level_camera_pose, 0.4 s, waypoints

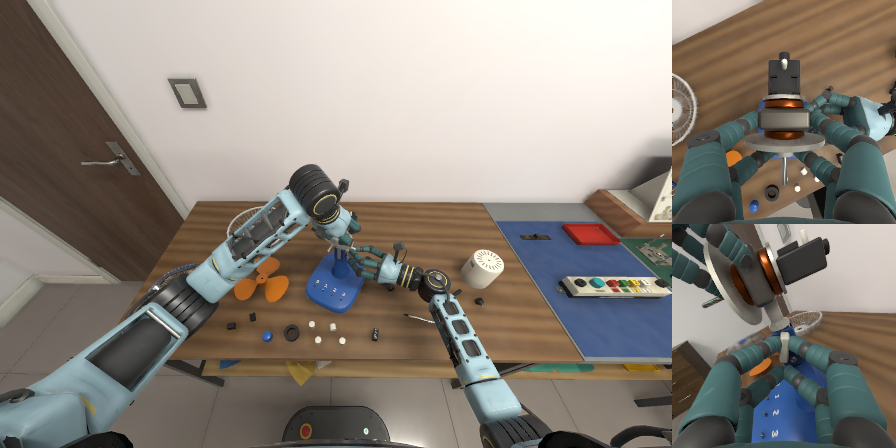R 50 536 370, -89 5 45, 43 38 82, 2, tips 19 -8 129, 19 10 130, -19 4 130, -19 -4 130. L 5 440 378, 19 91 36, 88 0 -47, 46, tips 20 31 130, 19 -31 131, -19 -16 128, -19 17 128. Base. Head 0 47. Camera 681, 0 73 68, 100 0 0
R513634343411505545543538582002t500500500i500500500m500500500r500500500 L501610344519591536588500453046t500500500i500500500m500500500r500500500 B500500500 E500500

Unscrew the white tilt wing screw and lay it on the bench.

R513634343411505546545524586000t500526482i501462467m500465467r500535466 L501610344519591537588500453031t500476493i497535486m497516493r497484493
